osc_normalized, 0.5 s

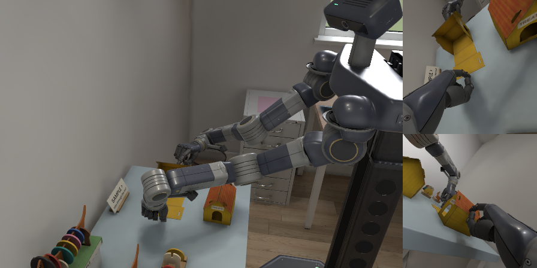R 573 -63 826, 31 75 -59, 23 54 81, 0, tips 32 78 95, 29 109 121, 5 40 64, -10 37 59, -22 37 55. L 573 267 828, 4 19 -98, -25 95 17, 0, tips 33 -78 95, 29 -109 121, 5 -40 64, -10 -38 59, -22 -37 54. Base. Camera 332 1019 1600, 13 -86 -48, -99 -17 3

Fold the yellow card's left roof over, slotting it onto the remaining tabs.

[-0.002, -0.003, 0.001, 0.000, 0.000, 0.000, 1.00, 0.000, 0.000, 0.000, 0.000, 0.000, 0.000, 0.000, 0.000, 0.000, 0.000, 0.000, 0.000, 0.000, 0.000, 0.000, 0.000, -0.082, -0.036, -0.025, -0.003, 0.000, 1.00, 0.000, 0.000, 0.000, 0.000, -0.006, -0.002, 0.000, 0.000, 0.000, 0.000, 0.000, 0.000, 0.000, 0.000, 0.000, 0.000, 0.000, 0.000]
